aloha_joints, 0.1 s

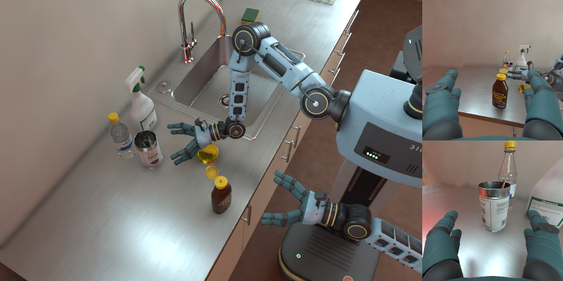R joints 39 119 -107 125 -38 -70 -116, 258 -648 81, 61 -77 -21, -78 -62 0, 112, tips 19 -66 131, 19 66 131, -19 66 131, -19 -66 131. L joints 47 12 -73 111 -146 19 -73, 361 -243 226, 18 -98 0, -98 -18 1, 112, tips 19 66 131, 19 -66 131, -19 -66 131, -19 66 131. Torso joints 749. Camera 824 -126 1138, -49 -32 -81, -49 87 -4
[0.827, 0.216, -1.268, 1.940, -2.555, 0.339, -1.266, 1.00, 0.019, 0.066, 0.131, 0.019, -0.066, 0.131, -0.019, -0.066, 0.131, -0.019, 0.066, 0.131, 0.684, 2.071, -1.868, 2.188, -0.657, -1.225, -2.024, 1.00, 0.019, -0.066, 0.131, 0.019, 0.066, 0.131, -0.019, 0.066, 0.131, -0.019, -0.066, 0.131, 0.749]

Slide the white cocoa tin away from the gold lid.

[0.828, 0.216, -1.268, 1.940, -2.555, 0.338, -1.266, 1.00, 0.019, 0.065, 0.131, 0.019, -0.065, 0.131, -0.019, -0.065, 0.131, -0.019, 0.065, 0.131, 0.685, 2.069, -1.864, 2.183, -0.649, -1.220, -2.027, 1.00, 0.019, -0.065, 0.131, 0.019, 0.066, 0.131, -0.019, 0.066, 0.131, -0.019, -0.066, 0.131, 0.749]
